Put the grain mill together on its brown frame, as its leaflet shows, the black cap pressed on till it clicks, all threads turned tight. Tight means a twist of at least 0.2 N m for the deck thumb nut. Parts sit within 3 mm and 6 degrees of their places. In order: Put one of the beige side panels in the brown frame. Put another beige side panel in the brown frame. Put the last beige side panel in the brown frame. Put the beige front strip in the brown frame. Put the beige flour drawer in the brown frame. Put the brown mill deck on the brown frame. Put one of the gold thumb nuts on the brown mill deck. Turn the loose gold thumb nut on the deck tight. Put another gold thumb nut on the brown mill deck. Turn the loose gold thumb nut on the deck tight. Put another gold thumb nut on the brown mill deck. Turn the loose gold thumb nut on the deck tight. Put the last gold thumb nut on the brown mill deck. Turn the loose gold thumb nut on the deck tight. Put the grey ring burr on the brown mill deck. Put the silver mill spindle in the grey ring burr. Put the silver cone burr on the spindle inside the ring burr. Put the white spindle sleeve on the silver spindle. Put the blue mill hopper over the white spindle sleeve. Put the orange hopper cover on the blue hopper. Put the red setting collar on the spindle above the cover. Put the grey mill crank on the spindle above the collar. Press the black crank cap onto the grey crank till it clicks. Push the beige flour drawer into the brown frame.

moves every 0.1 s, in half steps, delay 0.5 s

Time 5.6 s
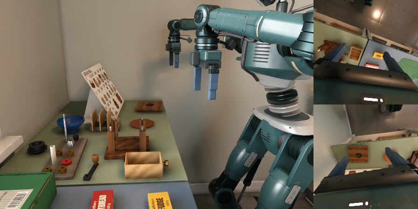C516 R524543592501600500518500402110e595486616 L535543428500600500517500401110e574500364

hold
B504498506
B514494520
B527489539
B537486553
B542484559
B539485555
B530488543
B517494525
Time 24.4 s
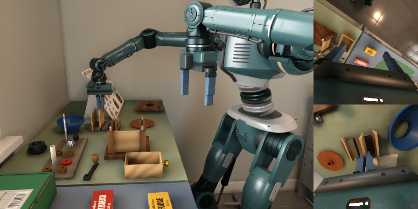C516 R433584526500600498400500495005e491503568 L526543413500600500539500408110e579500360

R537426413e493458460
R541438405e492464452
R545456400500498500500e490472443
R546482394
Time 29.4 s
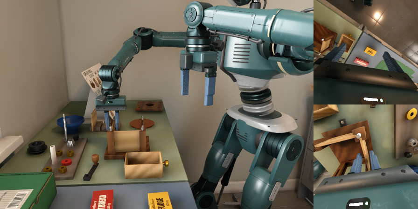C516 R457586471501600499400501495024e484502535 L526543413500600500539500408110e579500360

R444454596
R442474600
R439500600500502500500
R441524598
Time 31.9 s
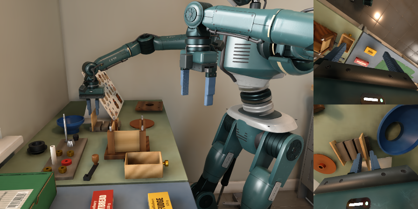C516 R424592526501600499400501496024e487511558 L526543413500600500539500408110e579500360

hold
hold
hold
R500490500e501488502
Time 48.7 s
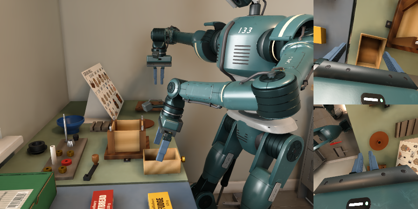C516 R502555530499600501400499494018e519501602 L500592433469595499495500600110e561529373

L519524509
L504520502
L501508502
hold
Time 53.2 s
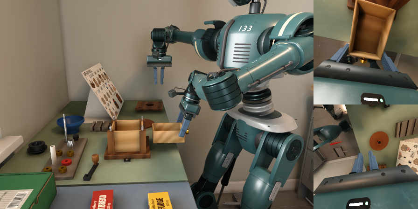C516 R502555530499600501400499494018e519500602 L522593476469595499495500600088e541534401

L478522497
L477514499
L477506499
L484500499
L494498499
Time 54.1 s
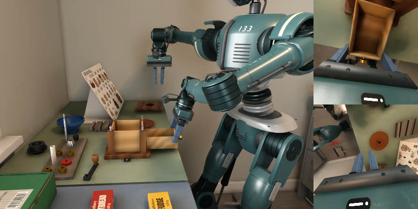C516 R502555530499600501400499494018e519500602 L515598476470595499495500600088e541535402

hold
hold
L501500502
hold
hold
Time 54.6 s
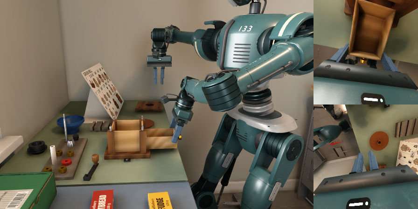C516 R502555530499600501400499494018e519500602 L515598475469595499495500600088e541535402

hold
L506498501
L508498501
L497498500
L484500499
L484500499
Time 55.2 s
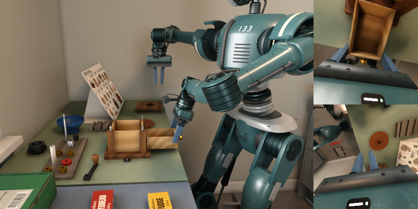C516 R502555530499600501400499494018e519500602 L516598476469595499495500600088e541535402

hold
hold
L502498499
L507498500
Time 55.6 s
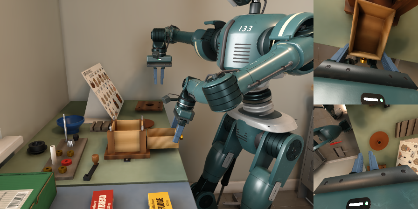C516 R502555530499600501400499494018e519500602 L515598476469595499495500600088e541535402

L513498500
L512498503
L497500502
L483500500
L484500499
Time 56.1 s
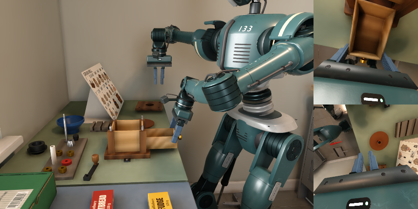C516 R502555530499600501400499494018e519500602 L516598476469595499495500600088e541535402

hold
hold
L479498498
L455500496
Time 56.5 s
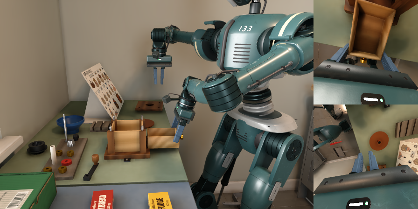C516 R502555530499600501400499494018e519500602 L516598476469595499495500600088e541535402

L442500496
L440500497
L440498497
L442498496
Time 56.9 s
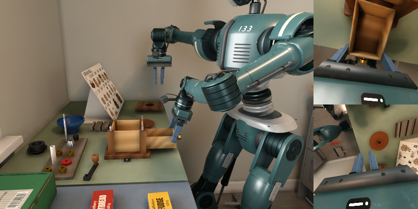C516 R502555530499600501400499494018e519500602 L514598476469595499495500600088e541535402

L452498496
L462498499
L477498499
hold
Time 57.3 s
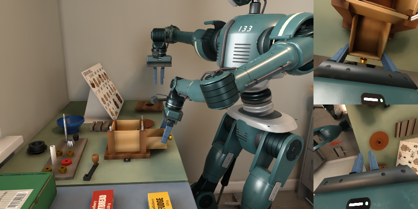C516 R502555530499600501400499494018e519500602 L502598475469595499495500600088e539533404

hold
hold
L500500500500502500513
hold
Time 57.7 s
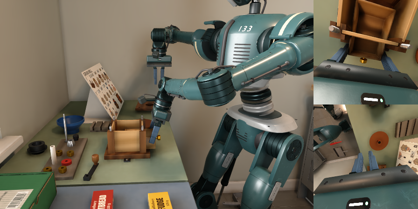C516 R502555530499600501400499494018e519500602 L492598475469595499495500600088e538532407

hold
hold
L509502498
L523502501e501496494
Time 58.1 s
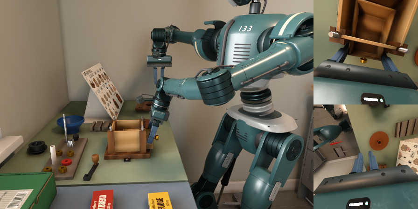C516 R502555530499600501400499494018e519500602 L492598475469595499496500600092e538532407

L534500502
L538498504
L531502515
L516502535
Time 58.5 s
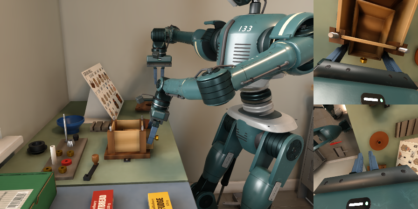C516 R502555530499600501400499494018e519500602 L493598475469595499496500600101e538532406

L495500541
L477500522
L468500504
L466500498
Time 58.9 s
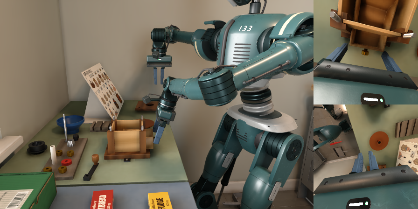C516 R502555529499600501400499494018e519500602 L500598477469595499496500600101e539532405

L469498498
L472500499
L479500498
L489498498500500503500
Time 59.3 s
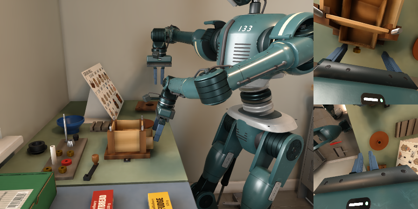C516 R502555530499600501400499494018e519500602 L496598481469595499496500600101e537533411

L489498498
hold
hold
R500500500500500500540
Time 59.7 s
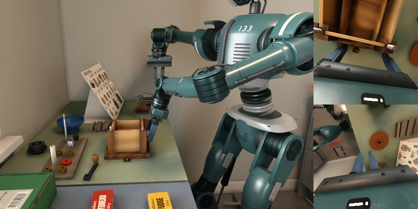C516 R502555530499600501400499494018e519500602 L492599481470595499495500600101e537532413

R499500498500500500540
R497500500500500500540
R497502500500500500540
R498502501500500500540
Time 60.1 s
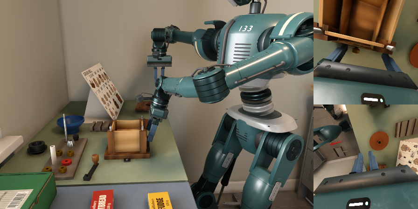C516 R502555530499600501400499494018e519500602 L492598481470595498494500600101e536532413

hold
hold
hold
hold
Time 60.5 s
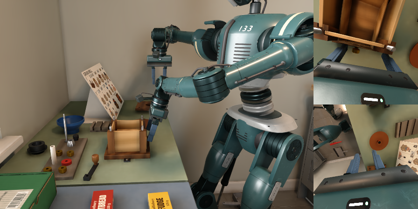C516 R502555529499600501400499494051e519500602 L492598481470595498494500600101e536532413

hold
R496506515500508500500 L498492497
R494518542499522498500 L510478497
R490530574499538498500 L524456489
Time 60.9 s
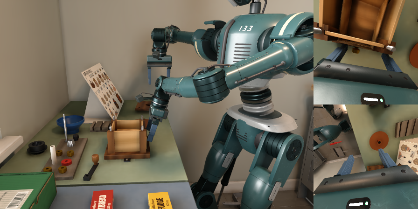C516 R502555530499600501400499494077e519500602 L492598481470595498494500600101e536532413

R488538598500552500500 L533430471
R485542611500558500500 L541418445
R484544616500560500500 L550422423
R482546617502562499500 L559430412
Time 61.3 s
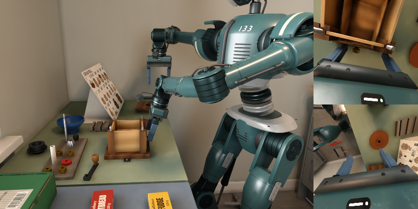C516 R501557533500600501400499501077e524504605 L492596481469595498494500600101e536532412

R482544617503562500500 L561432408
R482544617501562502500 L563434406e558452407
R482544617501562502500 L563434406
R482546617501560502500e541520495 L561436410
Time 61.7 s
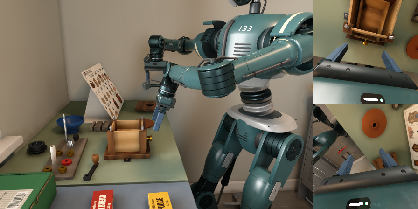C516 R498567559501600500411501545077e547519612 L502579468468595499495500600101e539524398

R482546617501560502500e528518494 L554440415
R482546617501560502500e516514495 L545450430
R481546619501562502500e503510498 L533464451
R481550609501558502500e493510498 L520480473
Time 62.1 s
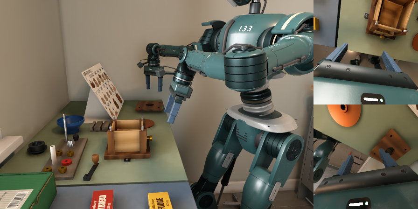C516 R495576584501600500440501580077e562524613 L515565448468595499496499600101e552515378

R481554596501550502500e483510497 L509492488
R485552573501538502500 L502500496
R490544544501522502500
R493528520501510502500
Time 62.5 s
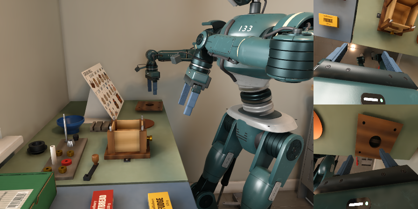C516 R492585606501600500475501597077e566527612 L523556436468595499495500600101e567509366

R495512506 L500500500
hold
R499500498501500502500
hold
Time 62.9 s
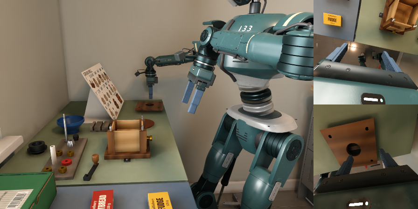C516 R490597622501600499504501600077e563529611 L524555434469595499495500600101e568508365

R500498500
R500510500
R499530498e495510496
R498542497e492514496
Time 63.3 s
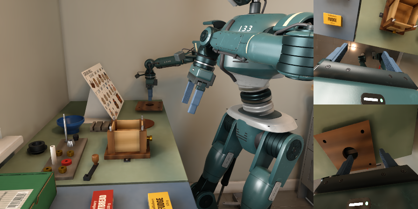C516 R490597622500600500505500600077e563529611 L524555434469595499495500600101e568508365

R499540498
R500526500
R500510500
hold
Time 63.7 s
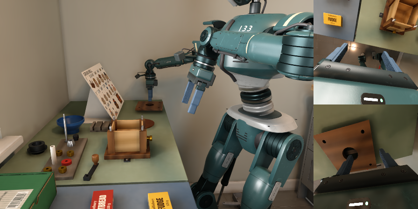C516 R490600622500600500505500600077e562530611 L524555434469595499495500600101e568508365

hold
R500500500500500500467
hold
hold
